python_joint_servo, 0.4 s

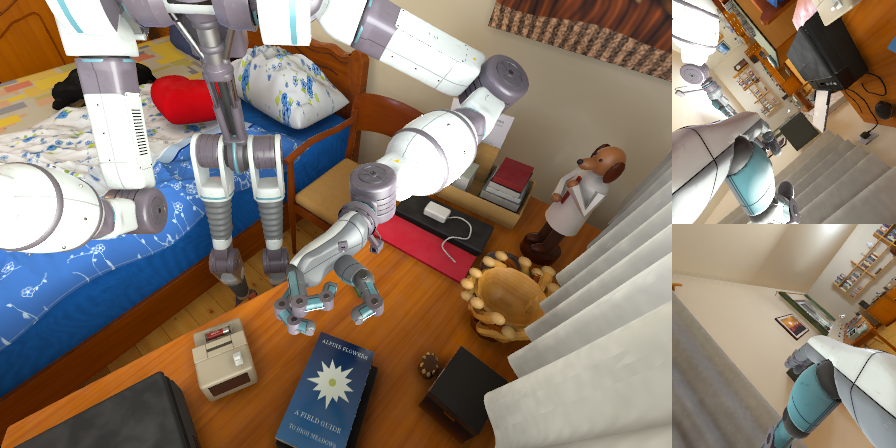R joints 32 -2 2 120 10 -44 66, 763 -148 583, 75 66 -2, 63 -71 31, 119, tips 21 -14 152, 30 130 154, 6 130 155. L joints 27 71 -38 129 -34 -22 2, 647 275 407, 98 17 6, -18 98 8, 29, tips 24 -24 133, 25 -93 135, 9 -54 93. Torso joints 560. Camera 850 250 833, -67 6 -74, 3 100 5
right.servo_j([0.567, -0.040, 0.037, 2.092, 0.178, -0.774, 1.145])
right.gripper.move(0.119)
right.move_thumb(0.021, -0.014, 0.152)
right.move_index(0.030, 0.130, 0.154)
right.move_middle(0.006, 0.130, 0.155)
left.servo_j([0.464, 1.239, -0.664, 2.246, -0.590, -0.379, 0.041])
left.gripper.move(0.029)
left.move_thumb(0.024, -0.024, 0.133)
left.move_index(0.025, -0.093, 0.135)
left.move_middle(0.009, -0.054, 0.093)
torso.move(0.560)

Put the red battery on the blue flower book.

right.servo_j([0.567, -0.040, 0.037, 2.091, 0.180, -0.772, 1.145])
left.servo_j([0.553, 1.090, -0.824, 2.249, -0.231, -0.648, -0.003])
left.move_middle(0.009, -0.055, 0.093)
